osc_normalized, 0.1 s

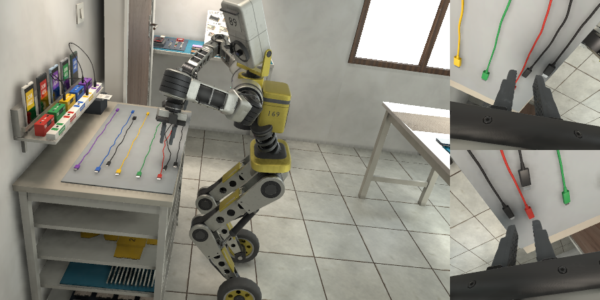R 336 -278 83, 11 -27 -96, 98 -12 15, 23. L 334 156 101, 10 26 -96, -95 -26 -17, 25. Base. Camera 124 1548 792, -1 -89 -45, -99 -5 13

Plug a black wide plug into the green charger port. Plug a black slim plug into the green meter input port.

[-0.021, -0.001, -0.046, -0.067, 0.063, 0.067, 0.59, -0.063, 0.013, -0.069, 0.065, 0.071, -0.059, 0.54, 0.000, 0.000, 0.000]
